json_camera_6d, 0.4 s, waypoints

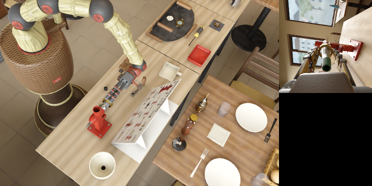R -156 39 1300, -56 71 -43, -20 39 90, 55. Base. Camera 1328, 5 -49 -87
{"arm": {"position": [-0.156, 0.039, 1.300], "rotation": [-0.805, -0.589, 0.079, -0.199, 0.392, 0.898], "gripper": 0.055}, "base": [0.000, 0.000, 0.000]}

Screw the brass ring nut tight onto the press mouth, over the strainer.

{"arm": {"position": [-0.158, 0.040, 1.298], "rotation": [-0.804, -0.589, 0.079, -0.199, 0.392, 0.898], "gripper": 0.044}, "base": [0.000, 0.000, 0.000]}
